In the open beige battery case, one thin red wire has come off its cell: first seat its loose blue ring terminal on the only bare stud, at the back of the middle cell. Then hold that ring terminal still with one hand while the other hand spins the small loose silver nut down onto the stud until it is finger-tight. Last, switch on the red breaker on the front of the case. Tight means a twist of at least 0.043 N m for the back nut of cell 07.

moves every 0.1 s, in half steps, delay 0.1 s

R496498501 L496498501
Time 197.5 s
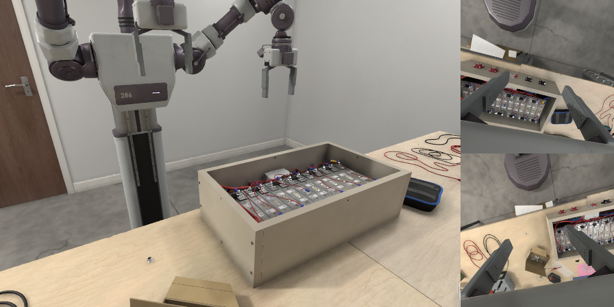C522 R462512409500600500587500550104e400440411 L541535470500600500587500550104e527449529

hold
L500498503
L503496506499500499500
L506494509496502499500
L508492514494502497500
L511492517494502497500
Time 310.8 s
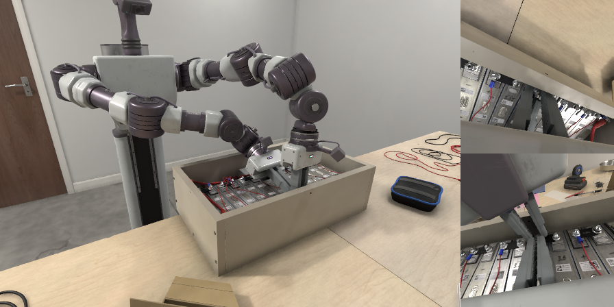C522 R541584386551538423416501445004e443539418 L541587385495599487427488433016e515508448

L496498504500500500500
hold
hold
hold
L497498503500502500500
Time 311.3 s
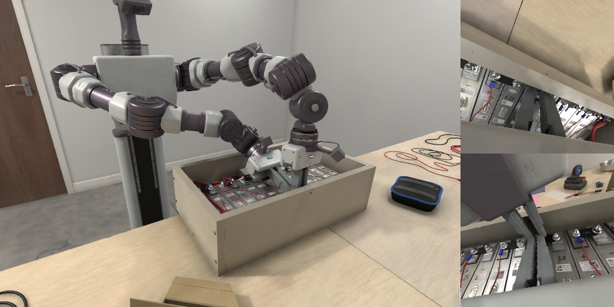C522 R541584386551538423416500445004e443539418 L541587385495599487426488433011e515508448

L494498503500514500500
L494498503500528500500
L493498501500534500500
L493498501500534500500e482508484
L493498501500536500500
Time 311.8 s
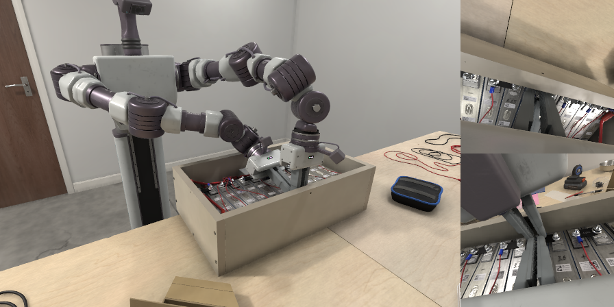C522 R541584386551538423416500446004e443540418 L541588385493599489415488448011e513508446

L493498501500534500500
L494498503499522499500
L494498503499508499510
L494498503500502500505
hold
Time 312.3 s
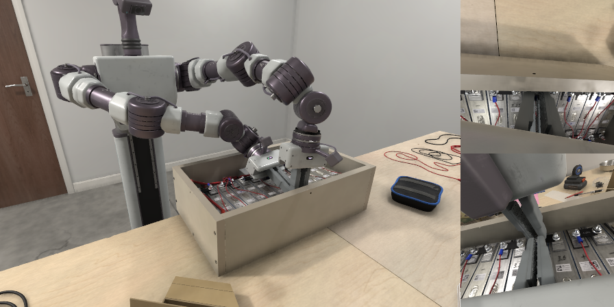C522 R541584386551538422416500446004e443540418 L541587385491599490407488466014e512508446

L494500503
L496500504500496500500
L499500504500488500500
L499500504500480500500
L499500504500474500500
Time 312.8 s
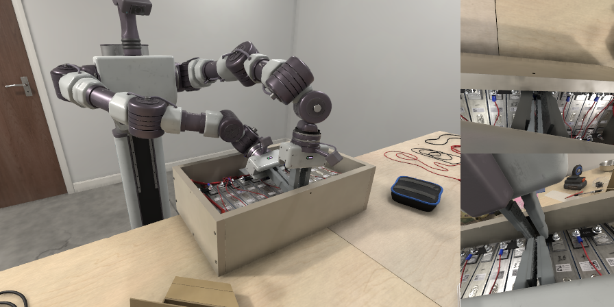C522 R541584386551538423416501446004e443540418 L541587385492599489408488461016e512508446

L497500503500474500500
L497500503500484500500
L497500503500494500500
hold
hold
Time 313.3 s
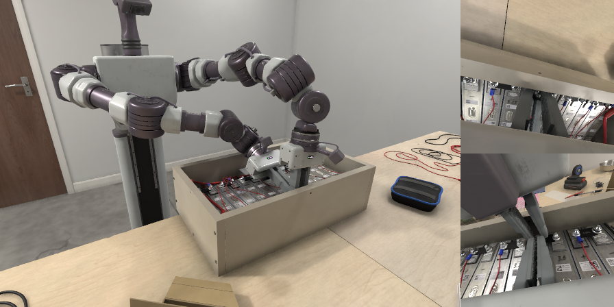C522 R541584386551538423416500445004e443540418 L541587385493599488415488449016e513508447

hold
hold
L499500501
hold
L497500500
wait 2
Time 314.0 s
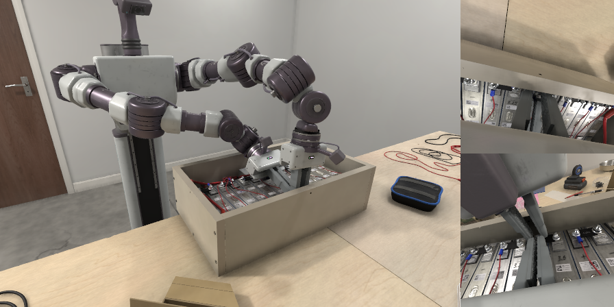C522 R541584386551538423416500445004e443540418 L541587385493599488415488449016e512508446

R496506501 L491500506500500500497
R496500501 L487500507e503506500
L493502501500498500500e486518486
L496500490
L504496493
